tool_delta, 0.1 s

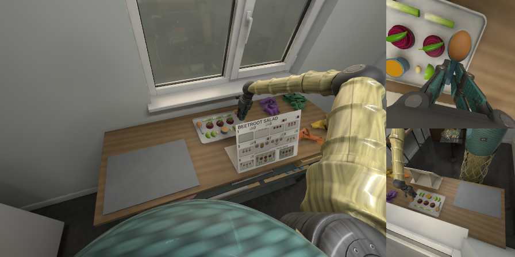R 349 740 785, 0 100 -1, 96 0 28, 14. Base. Head -15 48. Camera 821, 0 74 67, 100 0 0

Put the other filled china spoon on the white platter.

R505517523499501500496 B500500500
